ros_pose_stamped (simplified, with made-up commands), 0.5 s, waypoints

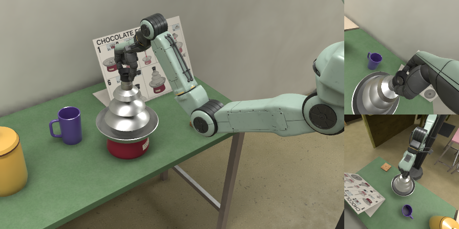R 791 120 352, 1 1 -100, 100 0 1, 22, tips 19 27 148, 20 84 149, 8 54 76, -14 52 67. Camera -256 853 1128, 59 -54 -60, -65 -76 5
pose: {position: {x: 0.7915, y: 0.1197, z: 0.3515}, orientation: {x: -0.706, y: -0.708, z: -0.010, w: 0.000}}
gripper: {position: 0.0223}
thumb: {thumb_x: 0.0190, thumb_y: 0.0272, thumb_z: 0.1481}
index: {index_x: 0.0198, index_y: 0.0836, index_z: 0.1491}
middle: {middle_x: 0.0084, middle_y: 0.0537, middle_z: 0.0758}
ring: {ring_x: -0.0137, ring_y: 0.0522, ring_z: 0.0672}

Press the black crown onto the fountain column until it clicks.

pose: {position: {x: 0.7909, y: 0.1197, z: 0.3465}, orientation: {x: -0.706, y: -0.708, z: -0.009, w: 0.001}}
gripper: {position: 0.0069}
thumb: {thumb_x: 0.0228, thumb_y: 0.0652, thumb_z: 0.1352}
index: {index_x: 0.0271, index_y: 0.0448, index_z: 0.1342}
middle: {middle_x: 0.0083, middle_y: 0.0537, middle_z: 0.0757}
